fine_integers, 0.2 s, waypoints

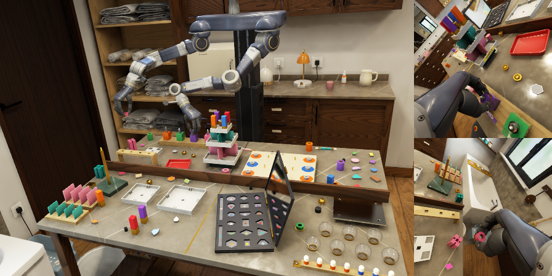R 647 -355 221, 4 -1 -100, 94 -34 5, 18, tips 14 27 124, 24 59 126, 6 61 126, -10 43 56, -22 42 51. L 469 -66 86, 0 2 -100, -28 -96 -2, 17, tips 15 -30 125, 24 -61 126, 6 -63 126, -10 -40 62, -21 -40 56. Base. Camera 1787 873 752, -77 -50 -40, -51 86 -9
64694,-35533,22125,25404,17848,408,1778,1441,2715,12435,2359,5899,12576,598,6087,12585,-990,4272,5558,-2195,4216,5074,46947,-6637,8616,-30878,4371,118,1721,1521,-2982,12454,2376,-6072,12556,584,-6335,12599,-998,-3997,6180,-2086,-3995,5567,0,0,0

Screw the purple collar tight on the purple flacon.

64685,-35552,22121,25397,17838,398,236,1604,4023,12132,2240,5290,12378,541,5130,12115,-1013,4213,5603,-2158,4222,5088,46911,-6674,8666,-29013,11335,-25,221,1622,-4683,11904,2230,-5227,12260,577,-5307,12208,-999,-3997,5886,-2086,-3991,5369,18,-1,1
